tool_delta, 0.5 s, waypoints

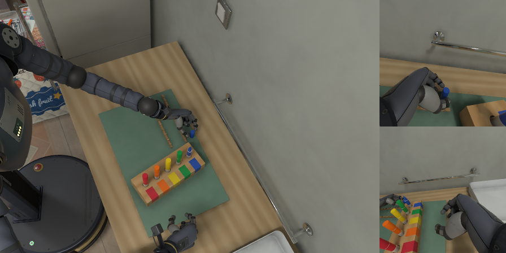R 68 1122 253, -13 70 70, 98 0 19, 17, tips 15 25 124, 15 69 126, 7 44 74, -10 40 66, -22 39 60. L 117 1258 636, 49 71 -51, -72 -1 -69, 16, tips 15 -25 124, 15 -69 125, 7 -43 74, -10 -40 66, -21 -39 60. Base. Camera 1302, 8 88 46, 100 -9 0

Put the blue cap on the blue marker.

R500500500500500500499t500499500i500500500m500500500r500500500l500500500 L500500504500499500495t500497500i500504500m500500500r500500500l500500500 B500500500
